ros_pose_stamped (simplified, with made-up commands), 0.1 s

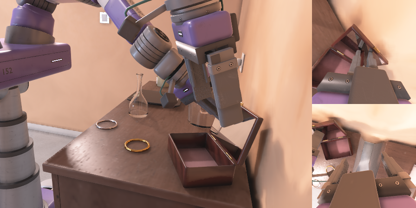R 685 -286 217, 30 14 -94, 40 -91 0, 94. L 715 -88 134, 78 16 -60, 57 -59 57, 20. Camera 681 -634 324, -22 92 -32, 97 25 6
right_pose: {position: {x: 0.6852, y: -0.2858, z: 0.2167}, orientation: {x: -0.964, y: -0.204, z: -0.166, w: 0.036}}
right_gripper: {position: 0.0940}
left_pose: {position: {x: 0.7150, y: -0.0879, z: 0.1342}, orientation: {x: 0.784, y: 0.433, z: 0.424, w: 0.132}}
left_gripper: {position: 0.0203}

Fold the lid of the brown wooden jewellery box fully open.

right_pose: {position: {x: 0.6853, y: -0.2859, z: 0.2166}, orientation: {x: -0.964, y: -0.204, z: -0.166, w: 0.036}}
left_pose: {position: {x: 0.7179, y: -0.0867, z: 0.1332}, orientation: {x: 0.785, y: 0.433, z: 0.424, w: 0.132}}
